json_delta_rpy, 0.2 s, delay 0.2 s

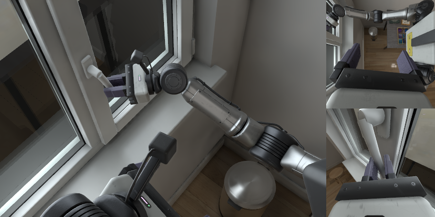R 786 -115 1337, 71 70 -8, 70 -70 12, 20. L 389 94 1652, -8 -69 -72, -99 14 -3, 94. Camera 270 218 2167, 37 -38 -85, -76 -65 -4

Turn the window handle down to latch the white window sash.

{"right": {"position": {"x": 0.0, "y": 6.2, "z": 0.3}, "rotation": {"roll": 4.5, "pitch": -0.1, "yaw": -0.1}, "grip": 0.00}, "left": {"position": {"x": 0.0, "y": -0.1, "z": 0.0}}}
